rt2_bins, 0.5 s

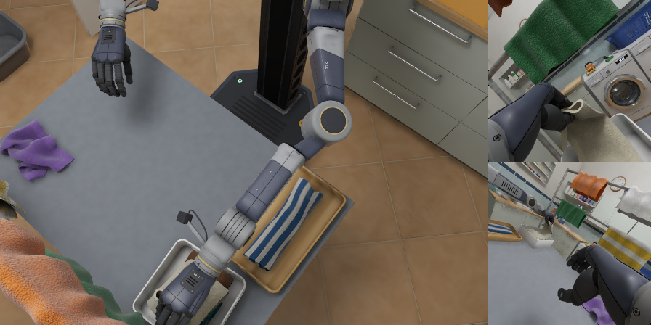R 495 -94 192, 35 38 -86, 73 46 50, 50, tips 15 14 124, 21 80 125, 4 79 126, -13 80 122, -28 82 109. L 841 345 164, 63 0 -77, -77 1 -63, 0, tips 12 -45 123, 22 -56 127, 4 -63 126, -13 -68 121, -28 -75 109. Base. Camera 766 494 1099, -30 -23 -93, -61 79 0

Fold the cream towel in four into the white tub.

0 128 128 128 128 128 128 121 128 128 128 128 128 128 128 128 128 128 128 128 128 128 128 104 128 113 128 140 128 255 128 128 128 128 128 128 128 128 128 128 128 128 128 128 128 128 128 128
